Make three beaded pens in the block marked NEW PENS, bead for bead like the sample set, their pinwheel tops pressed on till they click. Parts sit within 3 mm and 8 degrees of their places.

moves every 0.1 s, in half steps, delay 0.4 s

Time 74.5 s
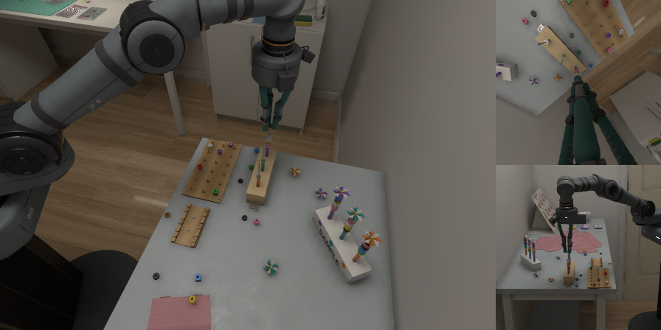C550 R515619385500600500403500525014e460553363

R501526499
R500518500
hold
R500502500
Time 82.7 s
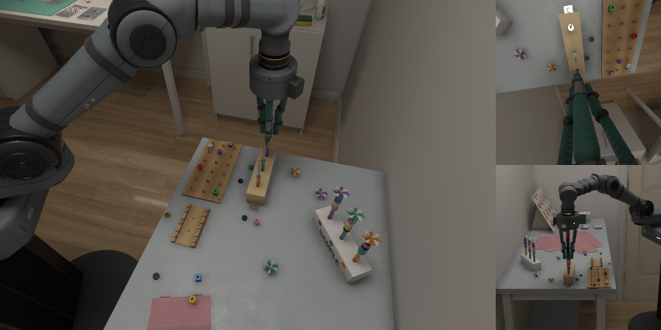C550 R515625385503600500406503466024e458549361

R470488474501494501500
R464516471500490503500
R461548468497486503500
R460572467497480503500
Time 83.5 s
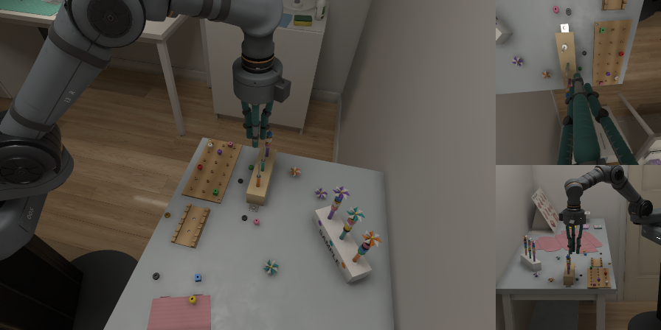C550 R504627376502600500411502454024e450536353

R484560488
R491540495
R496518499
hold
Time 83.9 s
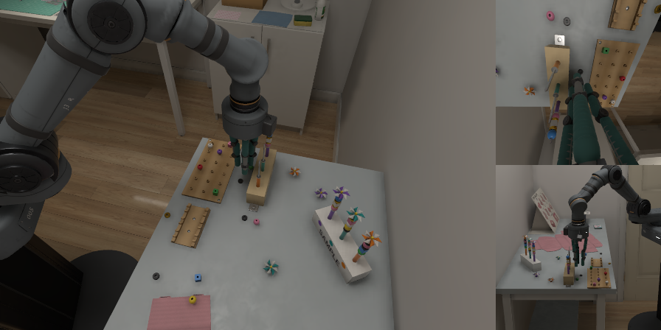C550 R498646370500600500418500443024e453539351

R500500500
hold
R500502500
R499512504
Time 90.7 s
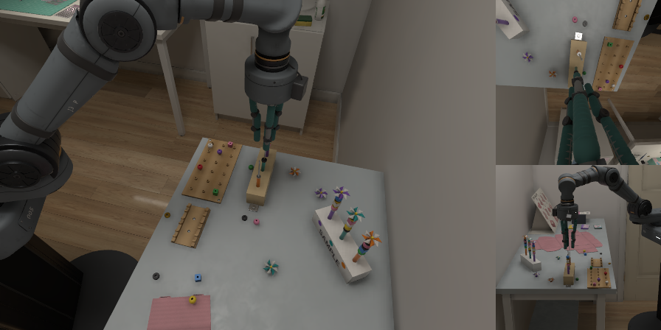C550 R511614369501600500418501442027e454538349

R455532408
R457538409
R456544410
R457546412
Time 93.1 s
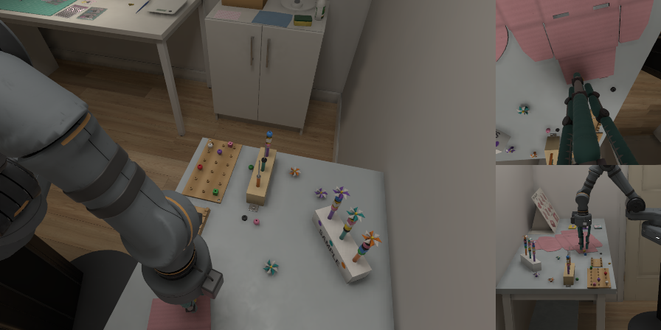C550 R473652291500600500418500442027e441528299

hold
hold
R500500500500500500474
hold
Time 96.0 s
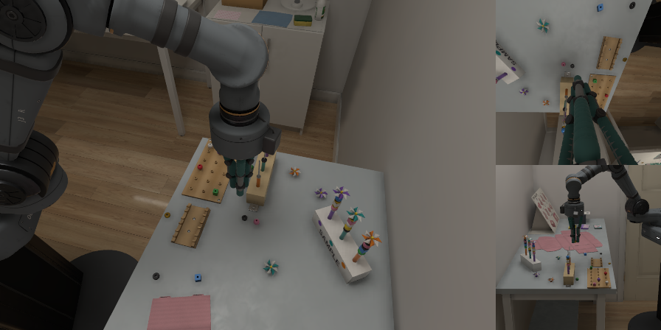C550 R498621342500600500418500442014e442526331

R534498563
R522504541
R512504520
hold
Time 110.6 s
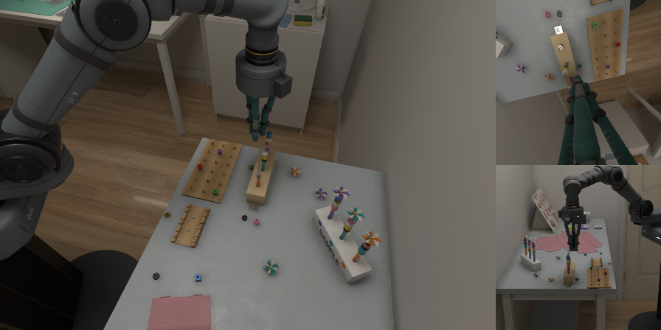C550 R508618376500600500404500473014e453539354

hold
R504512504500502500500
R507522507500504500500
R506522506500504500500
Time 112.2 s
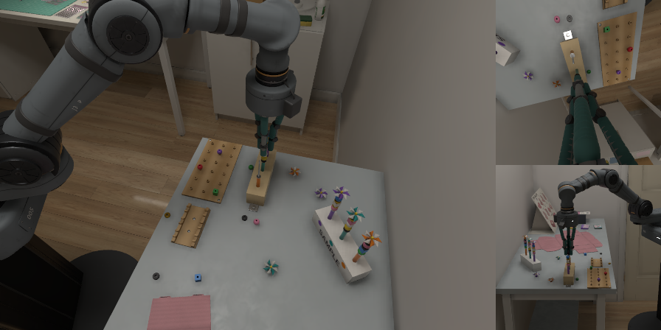C550 R512626372500600500403500475014e456542352

hold
hold
hold
R500498500
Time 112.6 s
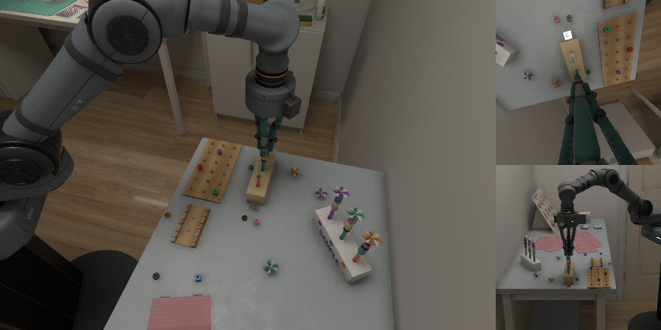C550 R512627372500600500403500475015e456542352

R500482500
R496464499
R484456493
R470462485
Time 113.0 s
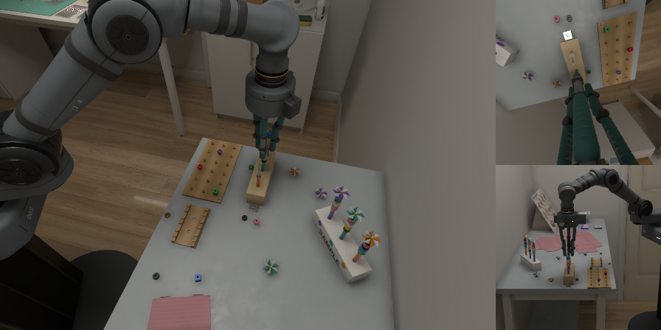C550 R512627372500600500403500475027e456542352

R450482474
R430502466e447448463
R417524459e441450460
R411538454
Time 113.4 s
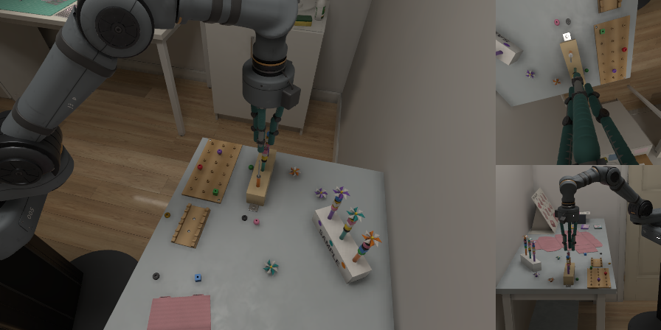C550 R508618370501600500403501475027e452537351

R408550457
R408554457
R411556457499498504500
R413558458
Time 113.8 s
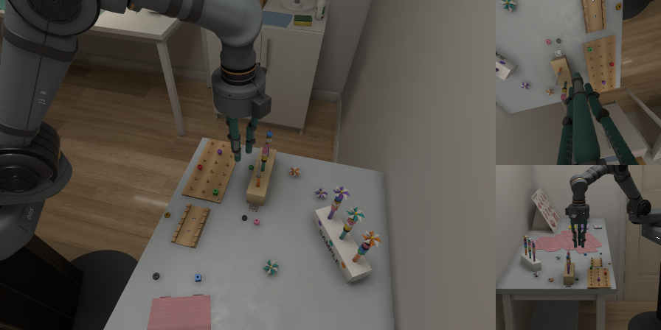C550 R492622362501600500403502475027e439526343

R416560458
R420558459
R441542472
R464526482
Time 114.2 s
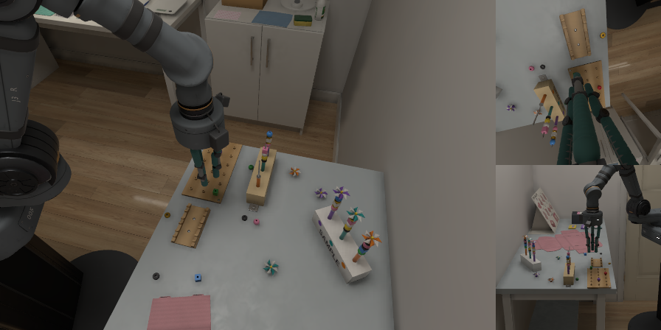C550 R472635353501600500404501474027e431521338

R476520488
R476518488
R477518486e507502487
R477518486e507508476
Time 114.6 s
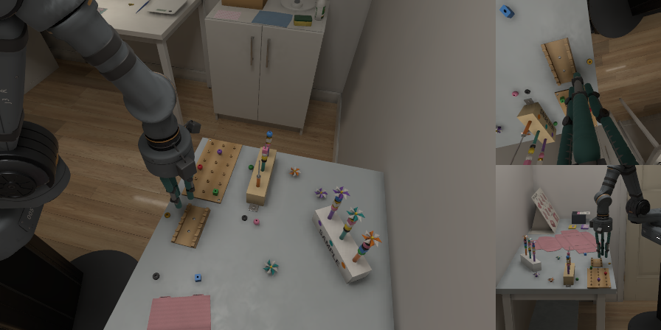C550 R459645346500600500404500474027e429520336

R473520485e504510473
R471520486500500500500e499510477
R483512492e498506484
R494504497
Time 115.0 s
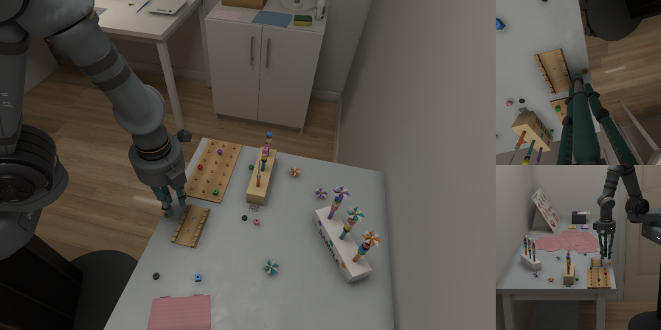C550 R454649343500600500404500474027e431521333

R500500500
hold
R499502501
R497512506
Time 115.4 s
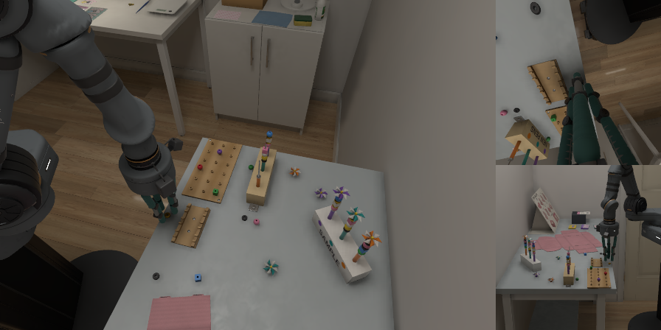C550 R450652341500600500404500474027e431523330

R496522510e514514514
R497524509e514518511
R499520504500500500474e511518505
R500512500e507508501
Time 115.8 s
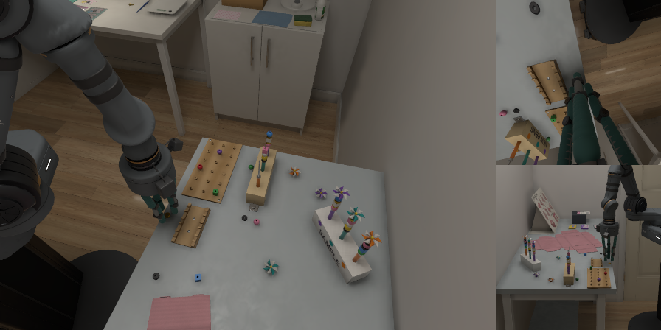C550 R450653342500600500403500474027e432523331

Re503500500
hold
R499500501
hold
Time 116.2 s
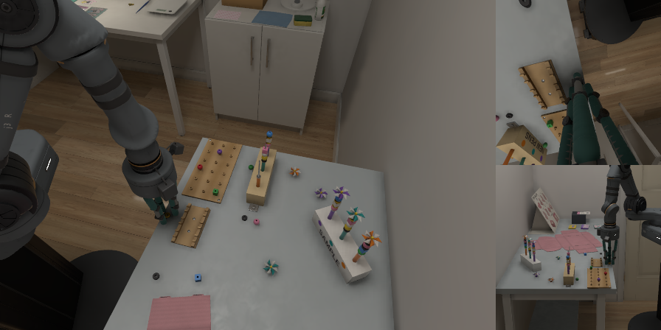C550 R449657343500600500403500474025e434526333

hold
hold
R503498500
R509484503
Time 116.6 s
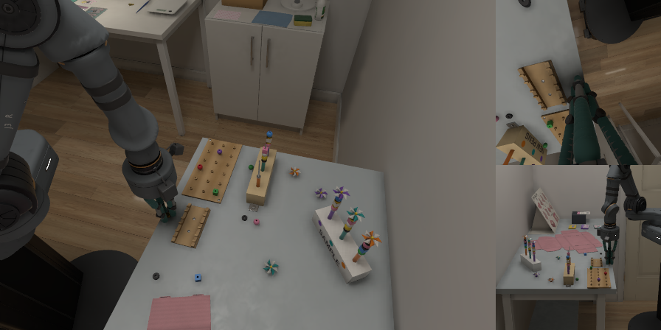C550 R449657343500600500403500474014e434527333

R516468507e475486479
R537452516e474486475
R559440526
R574436532
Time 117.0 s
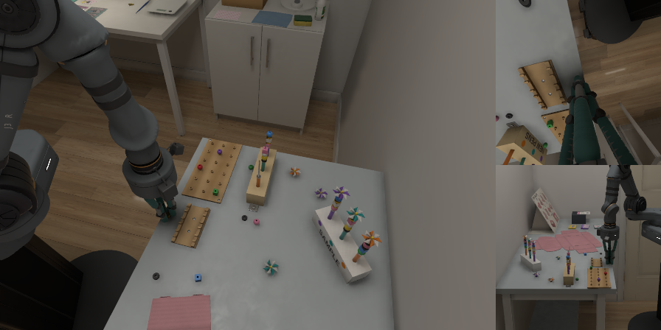C550 R450657343500600500403500474013e434527333

R584434536
R586436538
R586438538
R590440539501498499500
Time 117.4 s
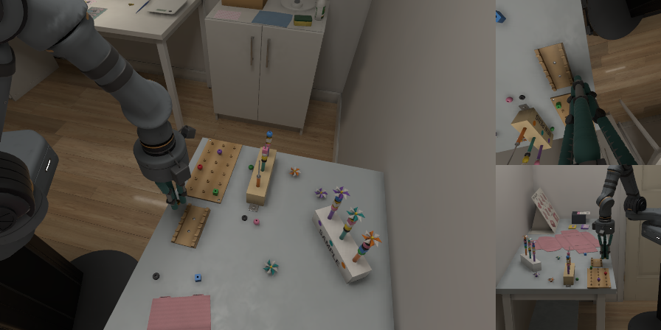C550 R462643348499600500403500474013e430523329

R593442539
R594446540
R594452540
R594460540
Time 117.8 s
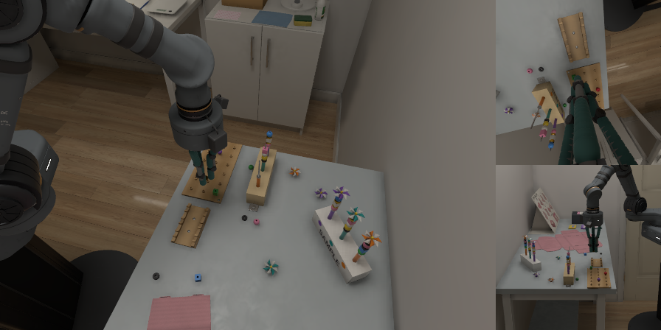C550 R480629356499600500404499474013e435525332

R590468539
R573482531
R550494520
R526498511
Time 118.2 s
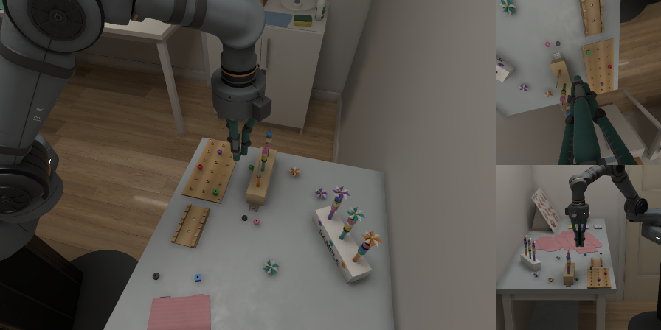C550 R500618365499600500404499473013e448533341

R509500503
hold
hold
R503514508
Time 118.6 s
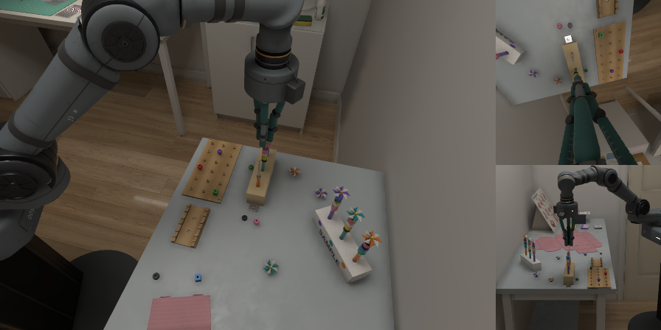C550 R512615369499600500404499473013e457543348

R506524514
R506524511
R503516503
R500512500
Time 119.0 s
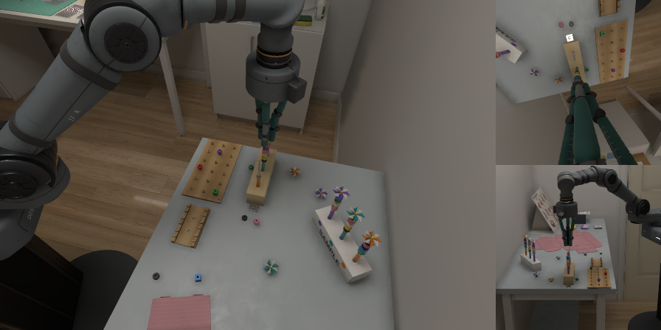C550 R512616370500600500404500473013e457543348

R500512500
R497516503
R494518503
R497510500
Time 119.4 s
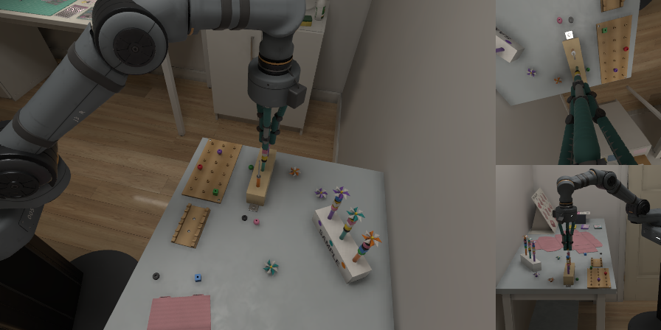C550 R513620371500600500404500473013e458545349

R499502499
hold
hold
R500502500500500500510
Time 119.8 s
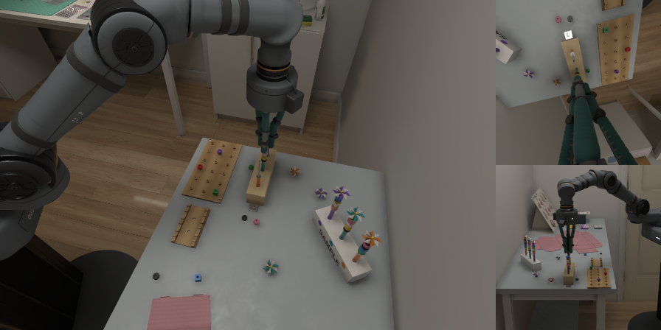C550 R512624372500600500404500473013e458544349

hold
R500500500
hold
R499492501
R496480504
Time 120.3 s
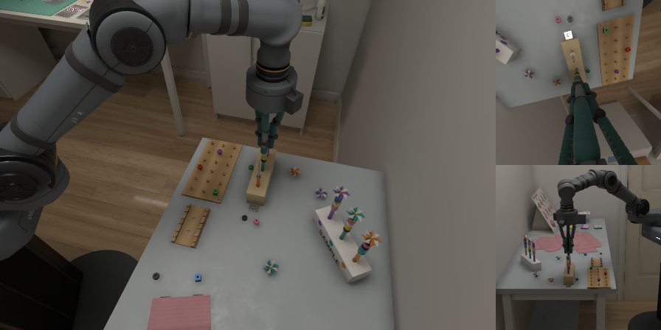C550 R512624372500600500404500473017e457544349

R488476513500498500500
R474480527499494499500
R468498536497486497500
R468528533498474496500
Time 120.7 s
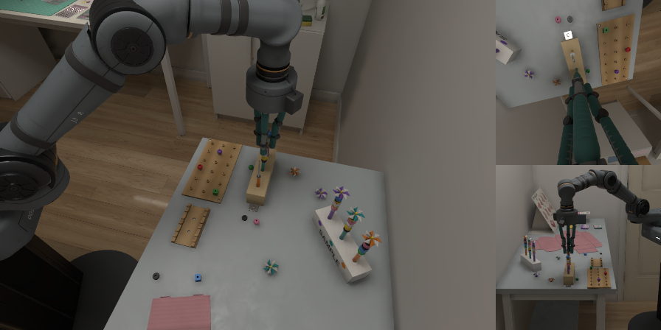C550 R512623372500600500404500473024e457544349

R475562526498462493497
R481588517496452490500e490508504
R488598513496452490500
R493598507496458493500
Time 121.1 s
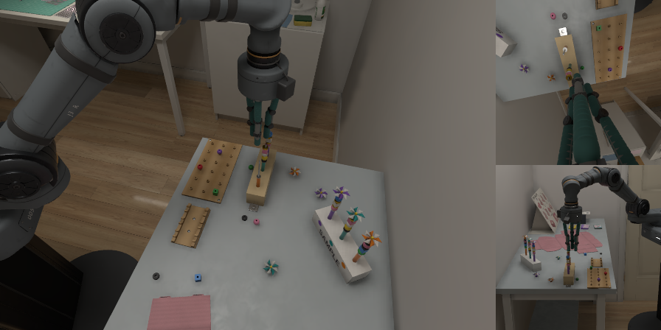C550 R506620378502600499406501466024e452540352

R497584503497470494500
R499560501
R500532500501496499500
R500512500
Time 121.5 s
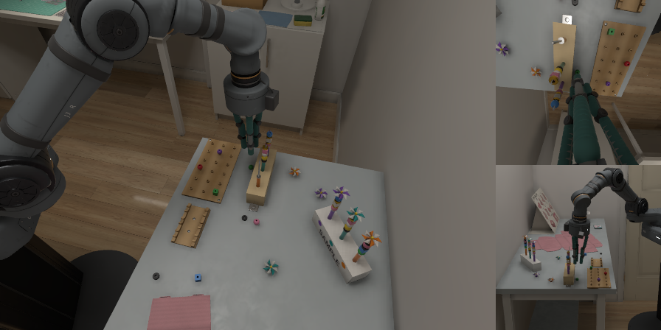C550 R503637382508600497421505439021e451542353

hold
hold
hold
R504512501
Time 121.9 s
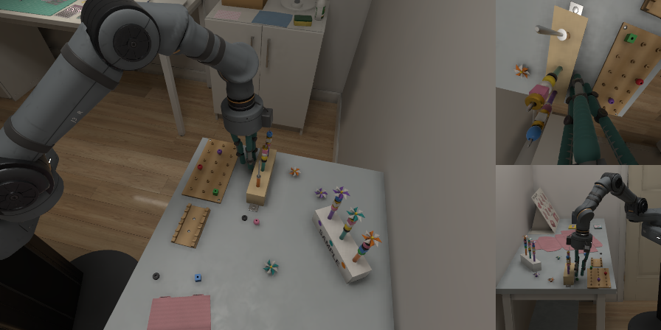C550 R502651382510599497430505428021e453547355

R507526504
R507528504
R503520503
R500512500
hold
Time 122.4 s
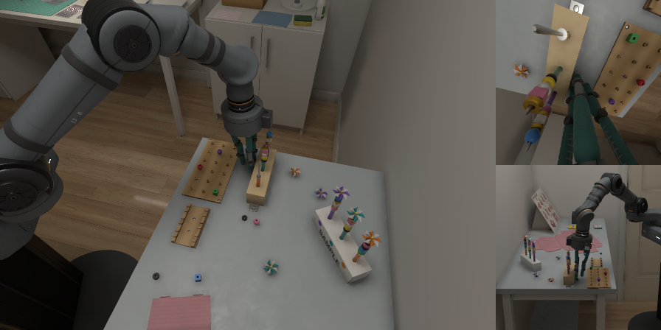C550 R502653382510599497430505429021e454549356

hold
R500502500500500500480
hold
hold
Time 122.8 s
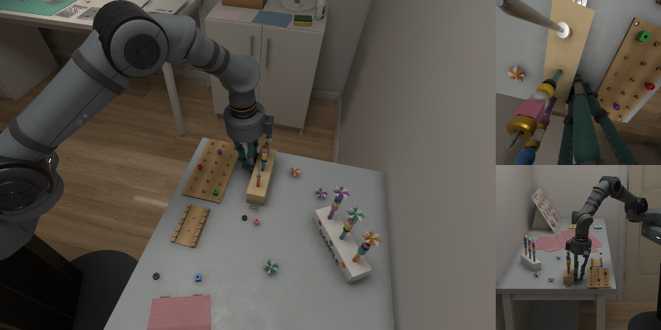C550 R503656383510599497430505429021e455550356

hold
R500500500
hold
R500498500
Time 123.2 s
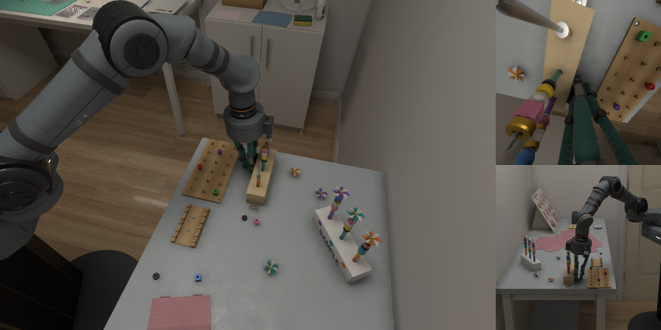C550 R503657383510599497430506429015e455550356

R500484500
R500464500
R500438500
R499418499
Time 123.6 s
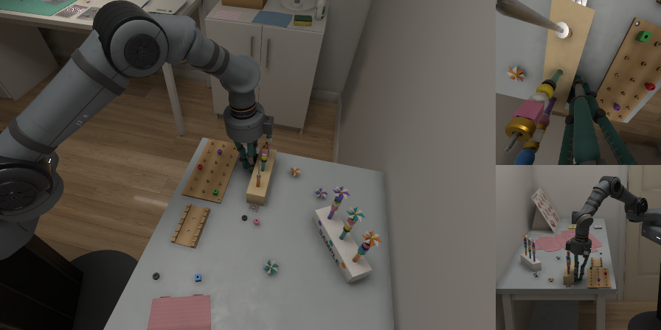C550 R503657383511599497430506429014e455550356

R500406494
R503404489
R505406480
R506412467
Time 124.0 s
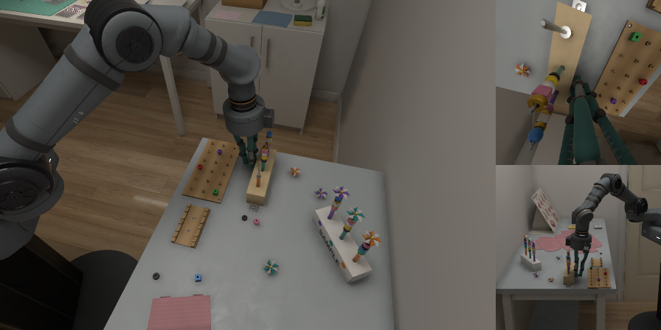C550 R503646383511599498430506428014e451544354

R510430452
R514448439
R517470425
R517488422
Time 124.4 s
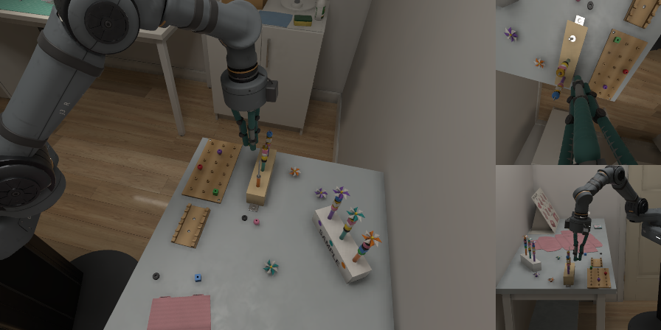C550 R504626380511599498430506429014e447536349

R513500437
R509502459
R505502480
hold
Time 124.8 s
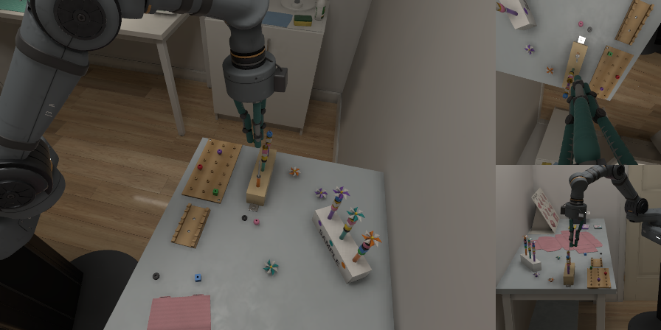C550 R507616365511599497430506429014e446532340

hold
hold
R497508506
R495514509
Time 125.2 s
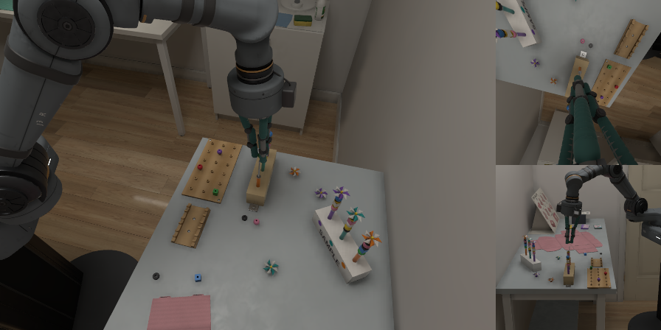C550 R509616358511599497430505429014e447532337

R494514506
R499512501
R500512500
R500516500
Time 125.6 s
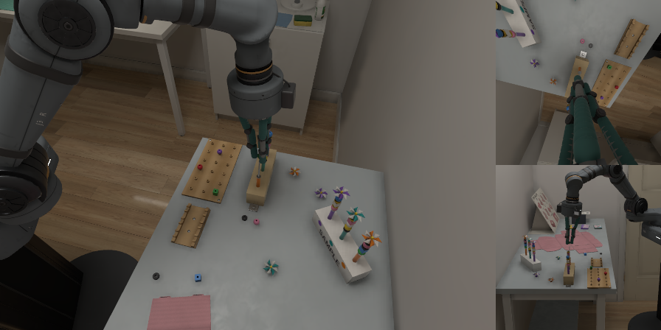C550 R508618359510599497430505429014e447532338

R500528500
R501542499
R501554499
R501556499e513522495
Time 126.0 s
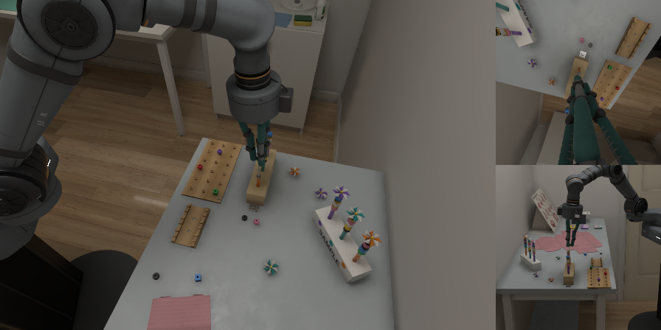C550 R508621359510599497430505429014e447533338

R500542500
R501522499
R500510500
hold
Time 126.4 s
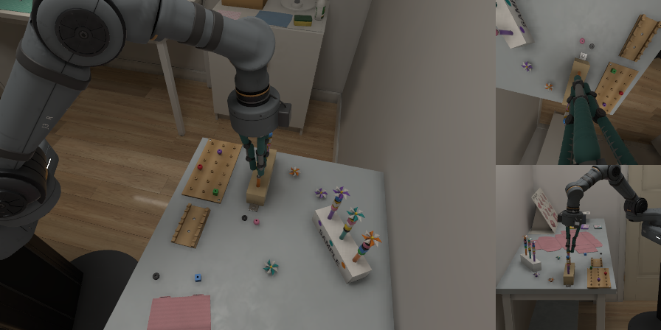C550 R508632359510599497430505429014e450536338

hold
R500500500500500500510
R500500500500500500508
hold
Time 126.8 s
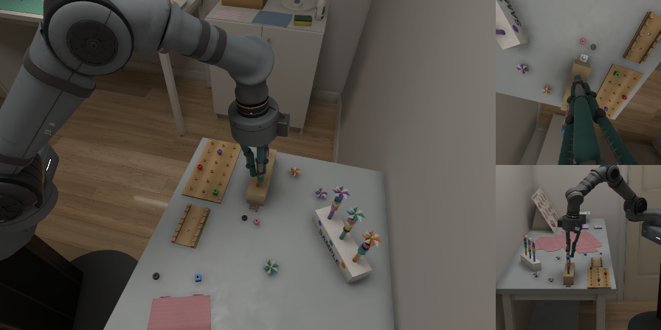C550 R508635359511599497430505429014e451538338

hold
R500496500
R500480500
R500458500
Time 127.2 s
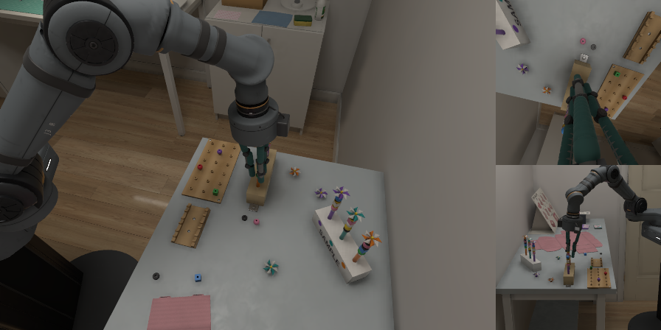C550 R508635359511599497430505429022e451538338

R497434497500498500500
R494418492500494500500
R487428476499486501500
R476452461497478503500
